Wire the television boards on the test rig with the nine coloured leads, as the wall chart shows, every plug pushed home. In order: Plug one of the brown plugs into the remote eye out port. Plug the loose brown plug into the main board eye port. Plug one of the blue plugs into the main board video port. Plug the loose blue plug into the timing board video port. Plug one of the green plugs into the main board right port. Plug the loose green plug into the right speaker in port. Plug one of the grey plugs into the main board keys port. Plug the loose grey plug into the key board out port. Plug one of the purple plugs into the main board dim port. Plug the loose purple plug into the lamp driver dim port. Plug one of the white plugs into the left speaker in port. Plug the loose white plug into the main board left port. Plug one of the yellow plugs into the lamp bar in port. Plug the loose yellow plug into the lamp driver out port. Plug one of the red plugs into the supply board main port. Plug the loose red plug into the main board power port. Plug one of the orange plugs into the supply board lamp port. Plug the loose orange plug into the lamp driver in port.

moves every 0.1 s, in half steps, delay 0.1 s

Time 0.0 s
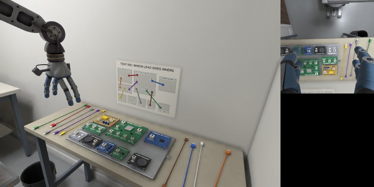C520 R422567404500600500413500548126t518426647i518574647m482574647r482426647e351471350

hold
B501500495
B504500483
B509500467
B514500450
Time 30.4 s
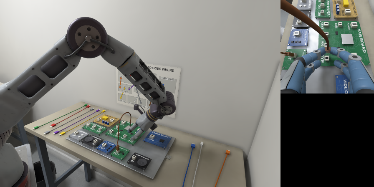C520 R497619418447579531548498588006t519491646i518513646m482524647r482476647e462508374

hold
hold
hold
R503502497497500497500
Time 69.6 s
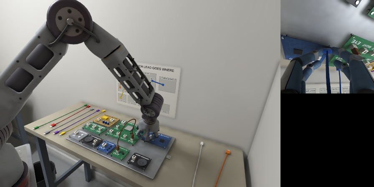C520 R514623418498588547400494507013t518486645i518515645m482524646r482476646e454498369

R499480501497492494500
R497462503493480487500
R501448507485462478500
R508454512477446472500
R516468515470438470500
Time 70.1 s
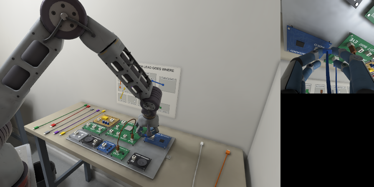C520 R514617419499590543400502494013t518486645i518515645m482524646r482475646e450495369

R521488516466434472500
R522502518464434473500
R522504518461436473500
R521504516460438474500
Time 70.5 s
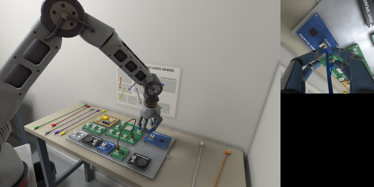C520 R518613421504597522415515450013t518486645i518515645m482524646r482475646e447494375

R521504514461438476500
R518512511463442480500
R514522509467452484500
R507524507475468490500
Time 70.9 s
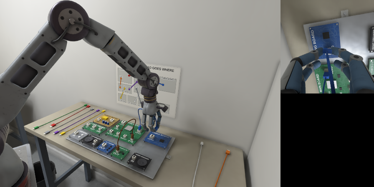C520 R522615424515599500446508416013t518486645i518515645m482524646r482475646e446497383

R503524503485482495500
R501516501493492498500
R500506500
hold
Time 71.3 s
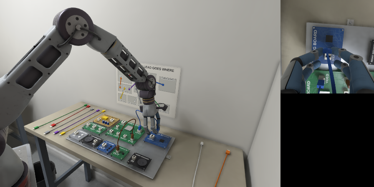C520 R523619424521597490461499408013t518486645i518515645m482524646r482475646e447500388

hold
hold
R494502503
R488504505
R484504506499500499500
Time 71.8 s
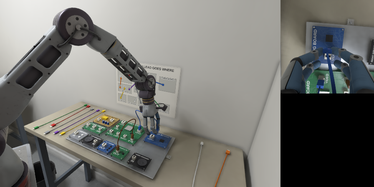C520 R522619425521597490461499408013t518486645i518515645m482524646r482475646e447500388

R483504505
R483504505499500499500
R484504504499500499500
R486504505
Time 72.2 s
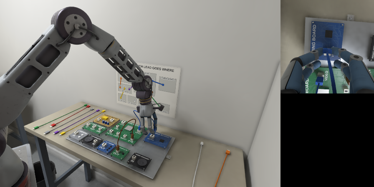C520 R519620426522597489461499408013t518486645i518515645m482524646r482475646e446500389

R487504504499500499500
R493506504
R499508501
R500510500
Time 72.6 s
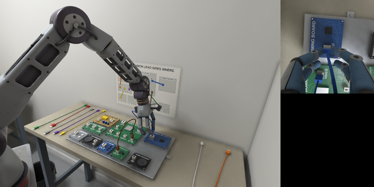C520 R517621426522597489461498408013t518486645i518515645m482524646r482475646e444499390

R501508499
R500508500
R500508500
R500508500
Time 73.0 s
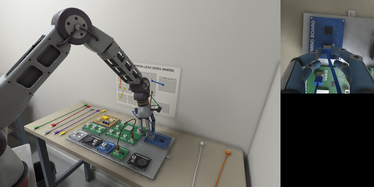C520 R517623426522597489461498408013t518486645i518515645m482524646r482475646e445500390

R501508499
R501510499
R500512500
R500512500
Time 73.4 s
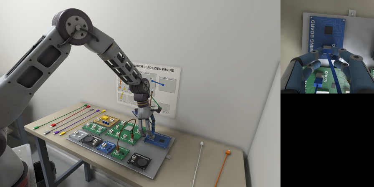C520 R517624426523597489461499408013t518486645i518515645m482524646r482475646e445500390

R500514500
R501516499
R501516499
R501514499
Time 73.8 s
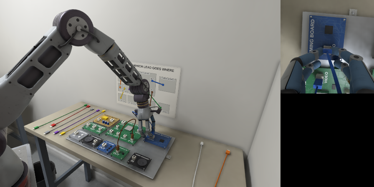C520 R517625426523597489461499408013t518486645i518515645m482524646r482475646e446501391

R500516500
R500518500
R500520497
hold
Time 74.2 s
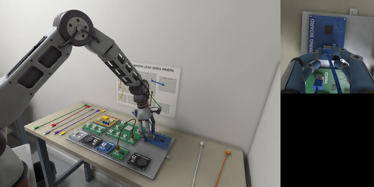C520 R517625426523597489461499408013t518487644i518515645m482524646r482475646e446501391

R500518497
R501508499
R501500499
R501500499
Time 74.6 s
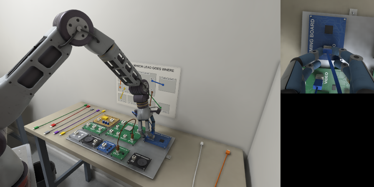C520 R517625426523597488461499408013t518486645i518515645m482524646r482475646e446501391

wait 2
Rt500519491i500471486
Rt500501500i500499500
Rt500499500i500500501m500501500r500499500
Ri500500499
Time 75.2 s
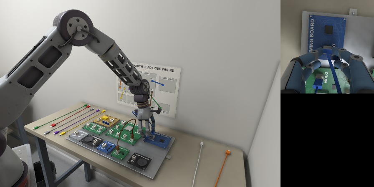C520 R517625426523597489461498408016t518485645i518516646m482524646r482475646e446501391

Rt500500499i500500499m500502500r500498500
Rt500500499
R497490500m500501500r500499500
R493472504i500499500m500499500r500501500
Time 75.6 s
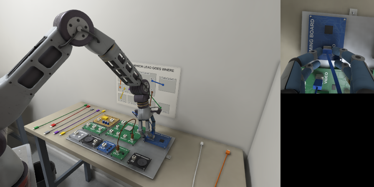C520 R517625426522597489461498408018t518483645i518518646m482526646r482474646e446501391

R487446507m500498500r500502500
R483424511499500499500m500497500r500503500
R477398510t500498501i500502500m500497500r500503500
R473378514t500495501i500505500m500498500
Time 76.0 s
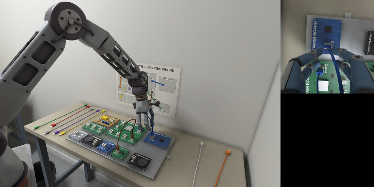C520 R515613428523597488461498408017t518484644i518517646m482524646r482476646e441496389

R461370522503502503500t500495502i500505501
R448378537508502506500t500496501i500504501
R428412555518502511500
R411456577528504515500
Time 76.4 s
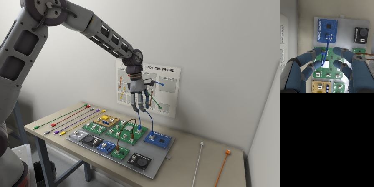C520 R505588433521597492460501408027t518478646i518522646m482522646r482477646e429487383

R399492591533506521500i500501500m500501500
R394504598533506524500
R393504596533506524500
R394506598532508525500
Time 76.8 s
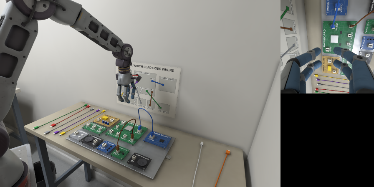C520 R485585452507599512456514411029t518478646i518523647m482523646r482477646e421483381

R394506595529510525500
R396508596529510525500
R394508598527508527500t500499500
R397508598527510527500
